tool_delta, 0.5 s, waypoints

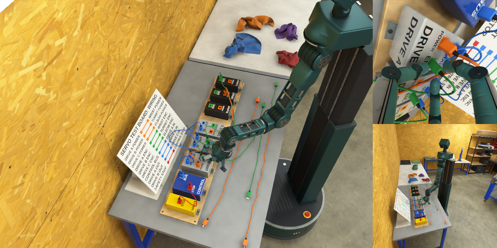R 20 1452 951, -67 70 24, -66 -71 25, 30, tips 0 -20 151, 21 12 152, -22 13 153. Base. Camera 1556, -4 78 62, 100 5 0

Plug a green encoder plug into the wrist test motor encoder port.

R500507470500500499501t500497501i500500500m501499500 B501500500
